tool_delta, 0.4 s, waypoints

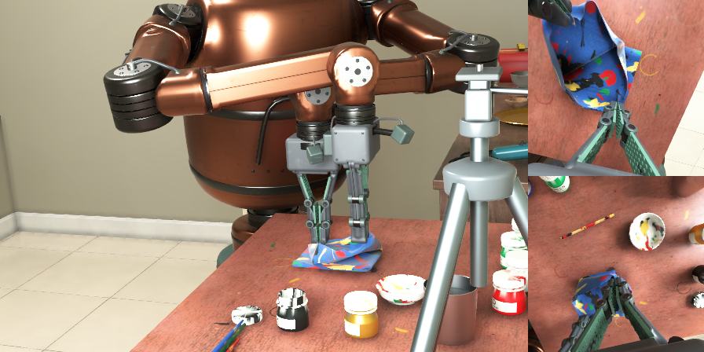R 129 438 1259, 0 100 0, -32 0 -95, 2. L 71 488 1406, 0 100 -1, -95 1 32, 2. Camera 511, -2 26 97, 100 7 0

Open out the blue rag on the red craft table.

R513498410500500500498 L462443382500500500498
